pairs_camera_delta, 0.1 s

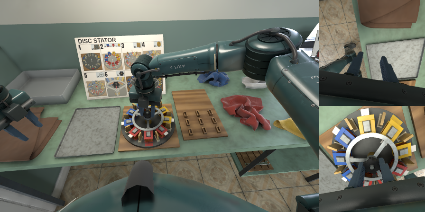R -48 29 563, 0 69 72, 99 12 -12, 34. L -401 76 428, 0 69 72, 26 -70 66, 41. Base. Camera 509, 0 -69 -72

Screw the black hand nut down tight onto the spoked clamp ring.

R: position x=+0 y=+0 z=+0 rotation rx=-0.5 ry=+19.4 rz=+20.2 grip=-11 | L: position x=+0 y=+0 z=+0 | base forward=+0 left=+0 turn_left=+0.0
